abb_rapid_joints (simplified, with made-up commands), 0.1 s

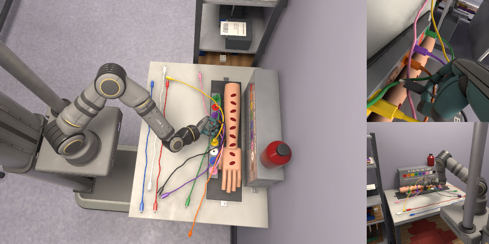R joints -46 52 -45 115 -29 -67 -27, 592 125 907, 90 -6 -43, 12 99 9, 0, tips 13 31 91, 16 45 92, 5 38 52. Torso joints 553. Base. Camera 483 -229 1901, -4 35 -94, 100 8 -1
MoveAbsJ [-45.7,52.1,-45.1,114.8,-28.6,-66.6,-27.1], v10, fine, tool0;
g_MoveTo 0.0;
Set_thumb [13.4,30.7,90.5];
Set_index [15.7,44.9,91.8];
Set_middle [5.5,38.4,52.3];
Set_torso [552.6];
Set_base [0.0,0.0,0.0];

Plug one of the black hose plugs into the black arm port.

MoveAbsJ [-42.2,54.6,-43.1,113.7,-27.5,-74.3,-27.7], v150, fine, tool0;
Set_thumb [15.4,36.7,87.5];
Set_index [16.7,39.9,88.8];
Set_middle [5.5,38.4,52.2];
Set_base [-0.1,0.0,0.0];
